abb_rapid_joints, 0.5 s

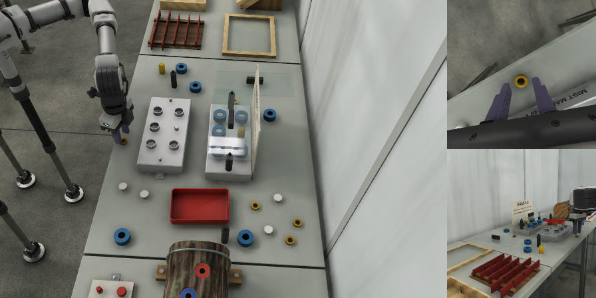R joints -67 89 95 126 93 87 121, 627 29 35, -1 0 -100, 0 100 0, 36. Torso joints 629. Base. Camera 1146 -624 968, -18 60 -78, 94 33 4
MoveAbsJ [-66.8,89.0,94.7,125.6,93.0,87.4,121.2], vmax, fine, tool0;
g_MoveTo 35.7;
Set_torso [628.8];
Set_base [0.0,0.0,0.0];

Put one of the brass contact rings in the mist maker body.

MoveAbsJ [-66.6,87.5,96.7,125.2,95.4,86.6,121.2], vmax, fine, tool0;
Set_torso [627.6];
